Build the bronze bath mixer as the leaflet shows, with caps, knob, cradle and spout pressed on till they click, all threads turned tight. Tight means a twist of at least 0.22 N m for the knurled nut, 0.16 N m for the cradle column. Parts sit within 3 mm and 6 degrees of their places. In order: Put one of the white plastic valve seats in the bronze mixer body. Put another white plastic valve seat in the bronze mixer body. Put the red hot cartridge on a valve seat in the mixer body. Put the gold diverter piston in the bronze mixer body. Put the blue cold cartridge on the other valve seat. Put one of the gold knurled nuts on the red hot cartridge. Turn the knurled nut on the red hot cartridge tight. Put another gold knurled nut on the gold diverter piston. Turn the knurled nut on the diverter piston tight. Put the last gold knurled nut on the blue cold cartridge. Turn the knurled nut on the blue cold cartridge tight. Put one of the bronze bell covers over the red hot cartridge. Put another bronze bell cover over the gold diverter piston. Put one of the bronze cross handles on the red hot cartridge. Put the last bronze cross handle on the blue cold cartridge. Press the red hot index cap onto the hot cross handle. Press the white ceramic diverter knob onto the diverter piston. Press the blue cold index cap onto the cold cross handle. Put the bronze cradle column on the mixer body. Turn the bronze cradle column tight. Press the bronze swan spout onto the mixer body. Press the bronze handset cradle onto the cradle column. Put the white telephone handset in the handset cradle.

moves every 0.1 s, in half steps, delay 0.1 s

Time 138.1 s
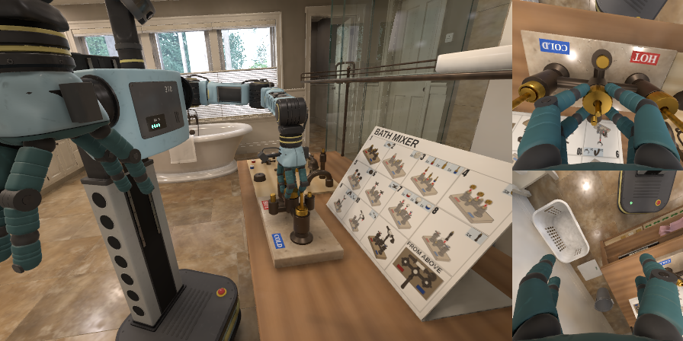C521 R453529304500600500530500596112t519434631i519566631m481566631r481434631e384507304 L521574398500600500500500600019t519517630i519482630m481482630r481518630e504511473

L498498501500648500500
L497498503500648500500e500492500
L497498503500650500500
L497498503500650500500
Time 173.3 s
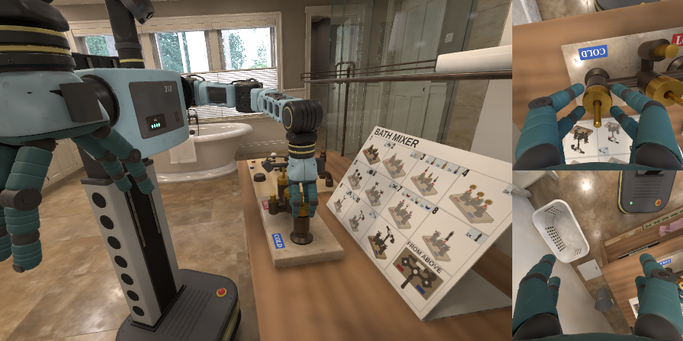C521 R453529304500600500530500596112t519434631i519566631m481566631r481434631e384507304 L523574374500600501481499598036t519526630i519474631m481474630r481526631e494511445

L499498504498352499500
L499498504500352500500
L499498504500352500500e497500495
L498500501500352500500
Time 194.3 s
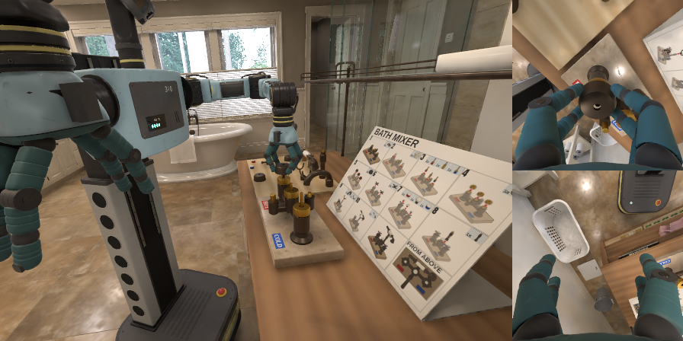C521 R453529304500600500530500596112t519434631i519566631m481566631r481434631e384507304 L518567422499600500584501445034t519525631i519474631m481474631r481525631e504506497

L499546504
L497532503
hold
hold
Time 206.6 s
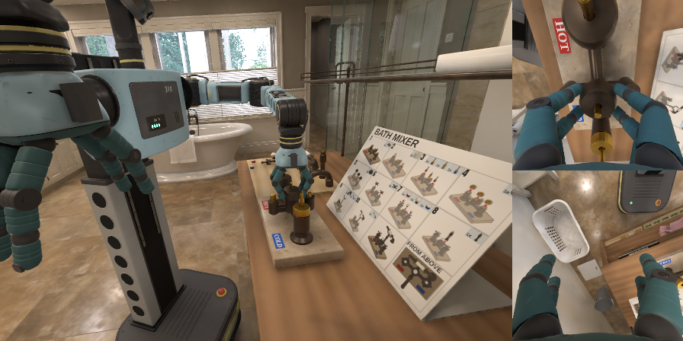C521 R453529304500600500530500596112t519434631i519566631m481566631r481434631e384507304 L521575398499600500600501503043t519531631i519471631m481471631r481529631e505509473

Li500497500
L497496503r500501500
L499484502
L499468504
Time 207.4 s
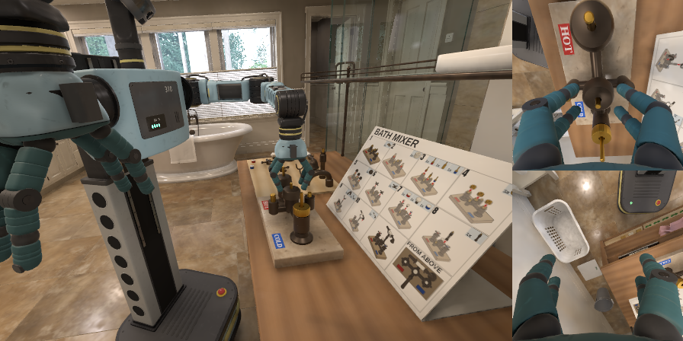C521 R453529304500600500530500596112t519434631i519566631m481566631r481434631e384507304 L520567401499600499600501503050t519534631i519467631m481467631r481533631e505506478

L487488641500470500500e494490637
L488498654499458502500e480494644
L493504658501448502500e466496642
L497510659501440502500e453502636
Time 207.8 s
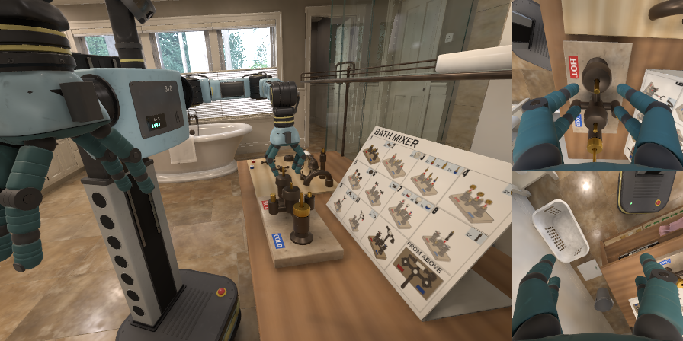C521 R453529304500600500529500596112t519434631i519566631m481566631r481434631e384507304 L518565424500600498598500521050t519534631i519467631m481467631r481533631e503504503

L508516655503432503500e443504628
L519522654501426502500e435504617
L527530652501422502500
L534534652502420501500
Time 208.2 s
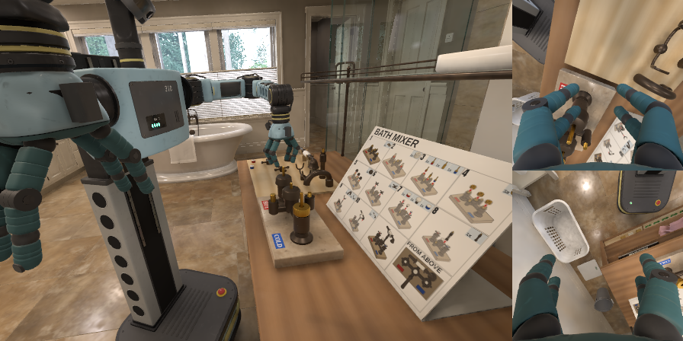C521 R453529304500600500530500596112t519434631i519566631m481566631r481434631e384507304 L520567450500600498582501558050t519534631i519467631m481467631r481533631e491505525

L534538650504418501500
L532538649504416501500
L530536649502416501500
L528534650502418501500
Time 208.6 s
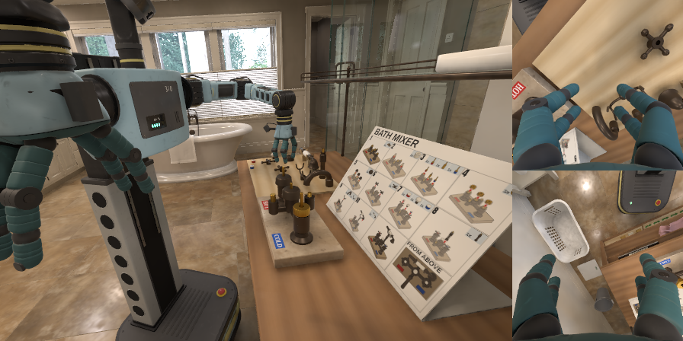C521 R453529304500600500530500596112t519434631i519566631m481566631r481434631e384507304 L526574476500600499544501590050t519534631i519467631m481467631r481533631e479507538

L526532650502420501500
L524532651502422501500
L522530651502428499500
L522528651502432499500
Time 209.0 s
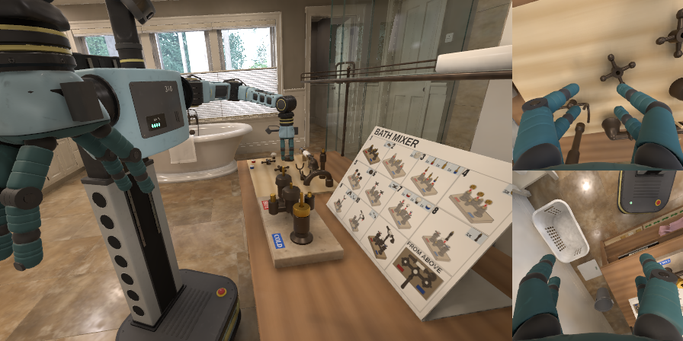C521 R453529304500600500530500596112t519434631i519566631m481566631r481434631e384507304 L531580502499600499498501600050t519534631i519467631m481467631r481533631e468507544

L522528649502438499500
L525528647502446499500
L526528644502458499500
L524526633502472499500
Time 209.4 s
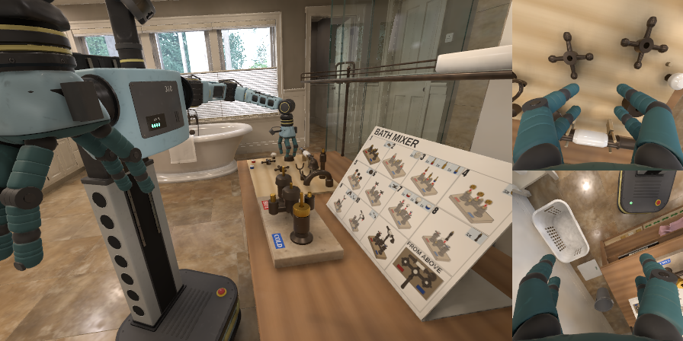C521 R453528304500600500530500596112t519434631i519566631m481566631r481434631e384507304 L535585528500600499462501593050t519534631i519467631m481467631r481533631e465507546

L520520603502484499500
L514514570
L509508536
hold
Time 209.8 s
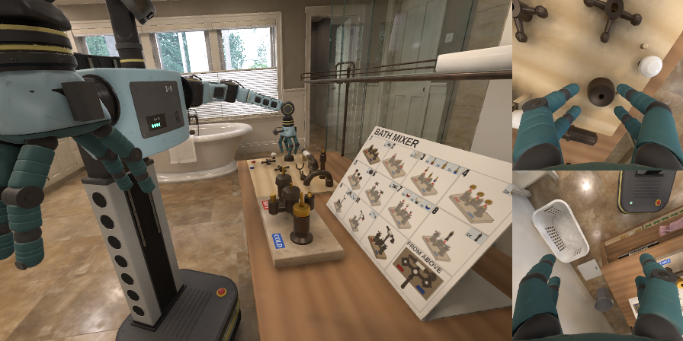C521 R453528304500600500530500596112t519434631i519566631m481566631r481434631e384507304 L539588545500600500453500588050t519534631i519467631m481467631r481533631e467508545

L499500502
hold
L498498499500500500500
hold
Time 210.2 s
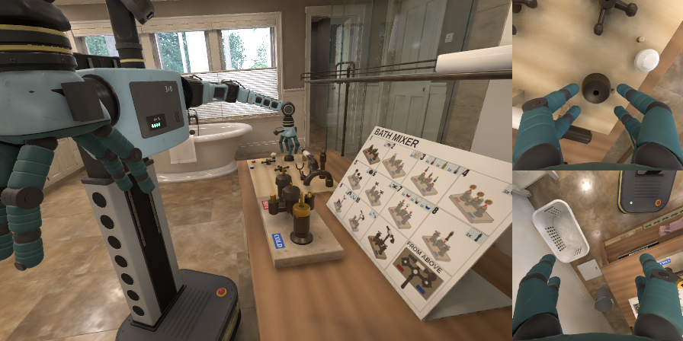C521 R453528304500600500530500596112t519434631i519566631m481566631r481434631e384507304 L539589546500600500453500588050t519534631i519467631m481467631r481533631e467508545

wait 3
L499498498
hold
L499498498
hold
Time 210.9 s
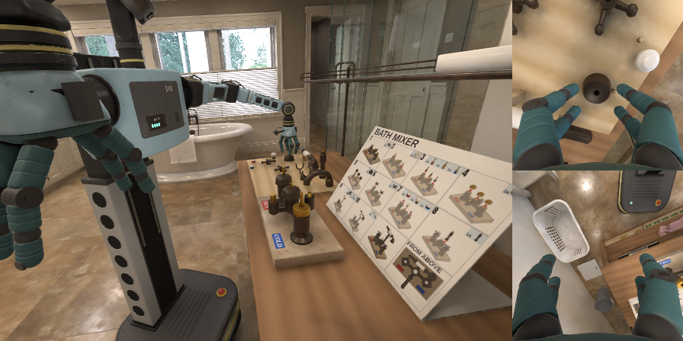C521 R453528304500600500530500596112t519434631i519566631m481566631r481434631e384507304 L539589546500600500453500588050t519534631i519467631m481467631r481533631e467508545

hold
L498508499
L499518498
L499532498
L499538498
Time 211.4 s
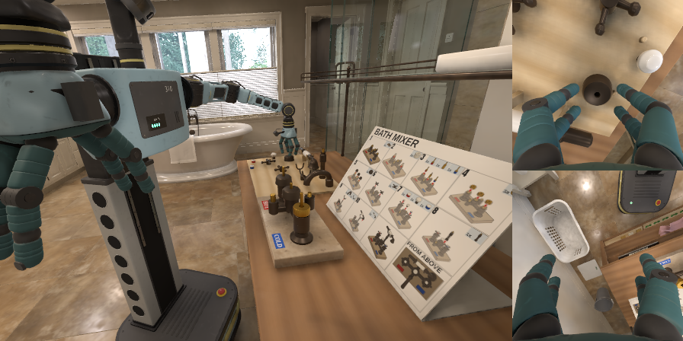C521 R453528304500600500530500596112t519434631i519566631m481566631r481434631e384507304 L539591545500600500453500588050t519534631i519467631m481467631r481533631e468509544

L498538499
L496530501
L496518499
hold
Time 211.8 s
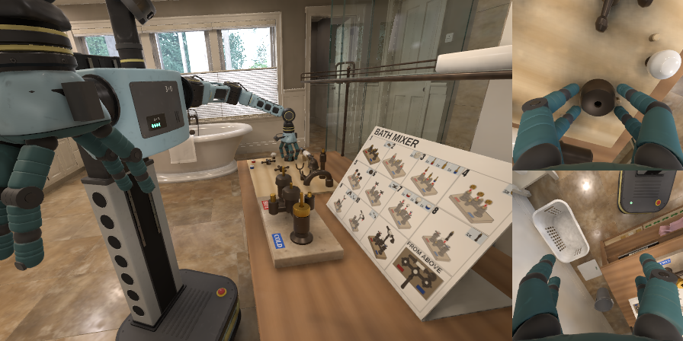C521 R453528304500600500530500596112t519434631i519566631m481566631r481434631e384507304 L539597545500600500453500588050t519534631i519467631m481467631r481533631e469510543

hold
Lt500494500i500506500m500506500r500494500
Lt500499500i500502500m500503500r500498500
Lt500494500i500509499m500509499r500491499
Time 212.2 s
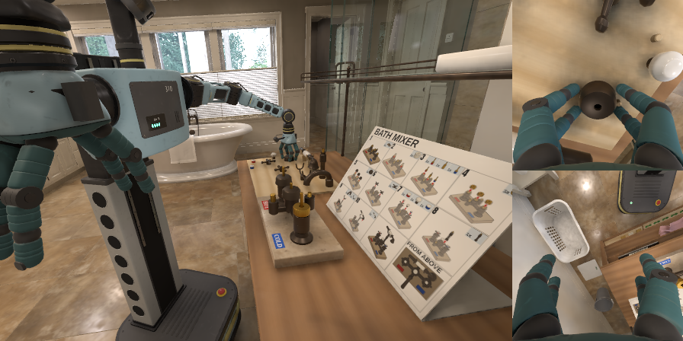C521 R453528304500600500530500596112t519434631i519566631m481566631r481434631e384507304 L539598545500600500453500588044t519530631i519470631m481470631r481530631e469510543

Lt500490498i500516496m500517496r500483496
Lt500486497i500521495m500521495r500479495
Lr500481495
Lt500492498i500514496m500513496r500484496
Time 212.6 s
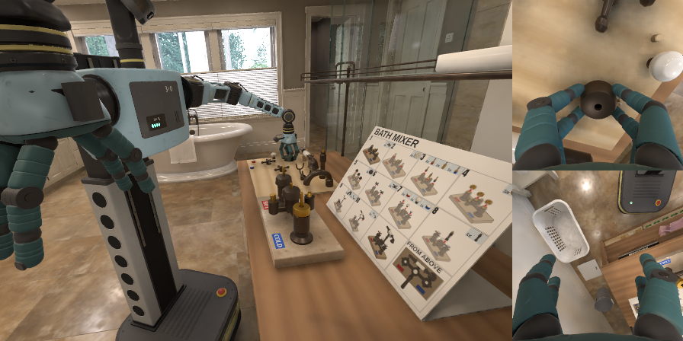C521 R453528304500600500530500596112t519434631i519566631m481566631r481434631e384507304 L539598545500600500453500588035t519526630i519475630m481475630r481527630e469510543

Lt500495499i500510498m500510498r500487497
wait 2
L498484499
L498468491
L497454458
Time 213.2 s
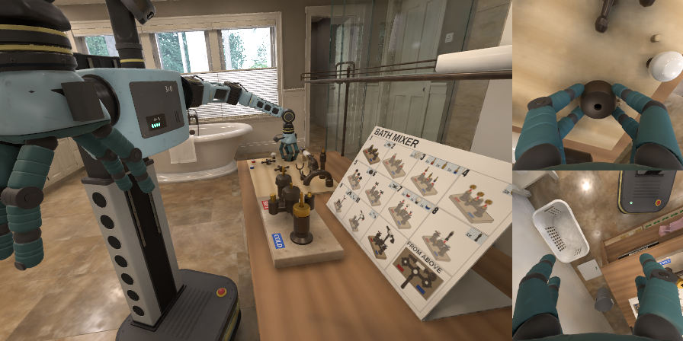C521 R453528304500600500530500596112t519434631i519566631m481566631r481434631e384507304 L539596545500600500453500588036t519526630i519474630m481474631r481527630e469510544

L494450415500502500500
L493450380500508500500t499494499i500512497m500512497
L492452361500516500500t499493499i500514496m500514496r500484496
L492456351498522499500t499491498i500516495m500516495r500482495
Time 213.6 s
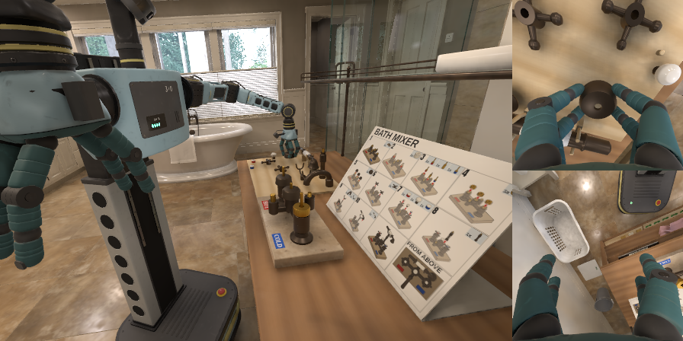C521 R453528304500600500530500596112t519434631i519566631m481566631r481434631e384507304 L538588531500600501455500590036t519526630i519474630m481474631r481527630e467508545

L491458348498526501500i500517495m500517495r500481495
L491458348498530501500
L490458346499534502500
L489460348500536500500e560502460
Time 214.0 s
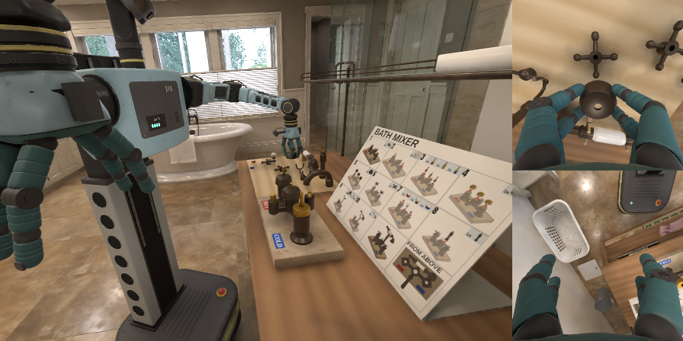C521 R453528304500600500530500596112t519434631i519566631m481566631r481434631e384507304 L537581505500600500470500595035t519526630i519475630m481475631r481526631e473509541

L489460348498538499500e564498453
L490460350498538499500e569494444
L491460348498540499500
L491462348498540499500
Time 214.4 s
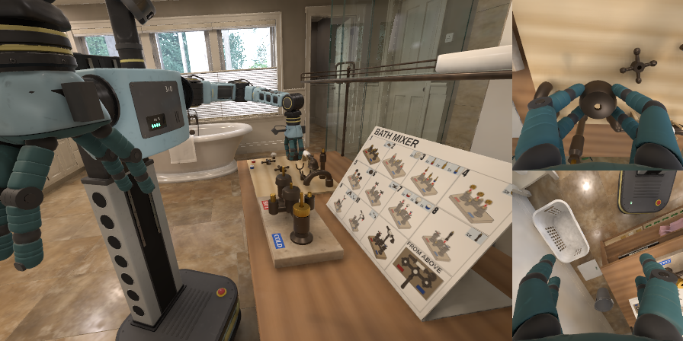C521 R453529304500600500530500596112t519434631i519566631m481566631r481434631e384507304 L536574478501600500492500600035t519526630i519475630m481475631r481526631e485508532

L489462348498540499500
L488460350498540499500
L486460351500542500500
L486460351498542499500e557488387
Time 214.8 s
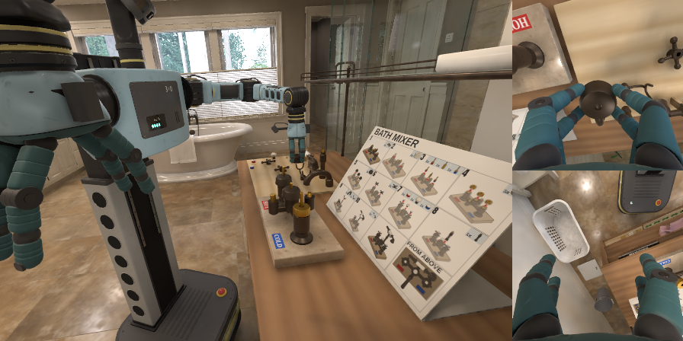C521 R453529304500600500530500596112t519434631i519566631m481566631r481434631e384507304 L534568452501600500516500599035t519526630i519475630m481475631r481526631e497508516

L484462351498540499500e548484382
L482464350498538499500
L480468350498536499500
L478472349498534499500
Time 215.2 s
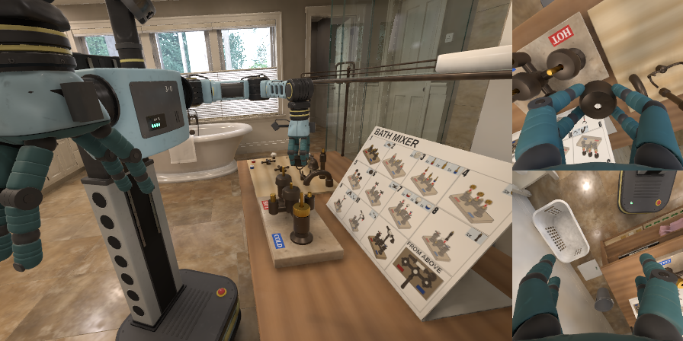C521 R453529304500600500530500596112t519434631i519566631m481566631r481434631e384507304 L532561426500600500540500592035t519526630i519475630m481475631r481526631e505506494

L476476351498530499500
L474482350499528498500e493490355
L473486352499524498500e477490353
L472494356499520498500e461494353
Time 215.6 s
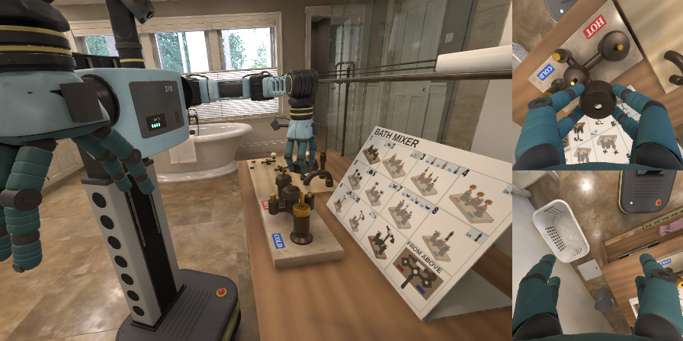C521 R453529304500600500530500596112t519434631i519566631m481566631r481434631e384507304 L528558399500600501556500583035t519526630i519475630m481475631r481526631e504504469

L472500366e449498360
L476504396497506497500e450498385
L484504429
L493502465
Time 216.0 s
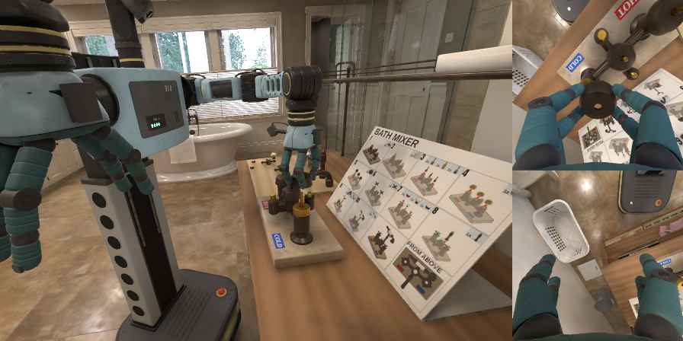C521 R453529304500600500530500596112t519434631i519566631m481566631r481434631e384507304 L523558377500600501562499578035t519526630i519475630m481475631r481526631e496504448

L499500489498500499500
Lt500493499i500514496m500514496r500485496
Lt500495499i500511497m500511497r500488497
hold
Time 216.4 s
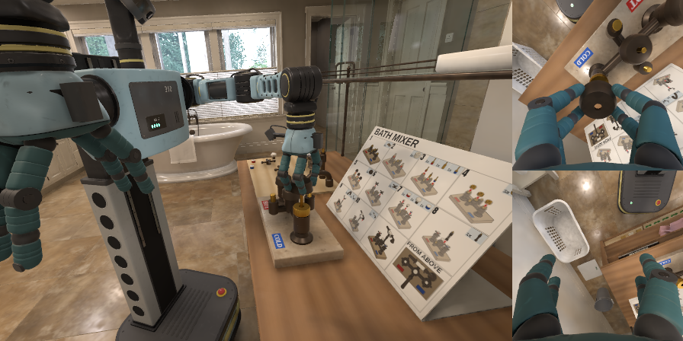C521 R453529304500600500529500596112t519434631i519566631m481566631r481434631e384507304 L523558374501600500562500578035t519526630i519475630m481475631r481527631e494504446

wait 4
L499498504
L498498506
hold
hold
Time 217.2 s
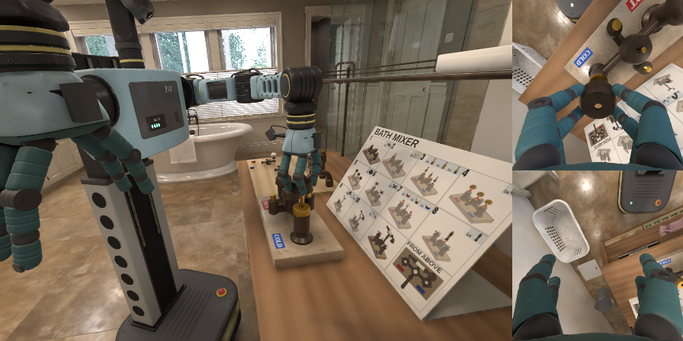C521 R453529304500600500530500596112t519434631i519566631m481566631r481434631e384507304 L523558374501600500562500578035t519526630i519475630m481475631r481527631e495504446

L499498504
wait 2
L499504504
L499510504499500498500
L499516504
